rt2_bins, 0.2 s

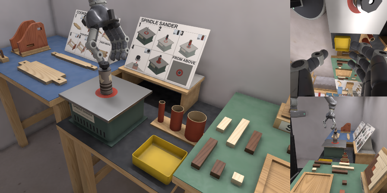R 560 -38 1109, -5 -33 -94, 99 9 -8, 57, tips 0 -41 175, 30 39 178, 0 39 178, -30 39 178. Camera 129 -654 1399, 60 60 -53, 71 -70 3

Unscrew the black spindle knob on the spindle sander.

0 135 148 122 141 113 84 159 128 128 128 128 128 128 128 128 128 128 128 128
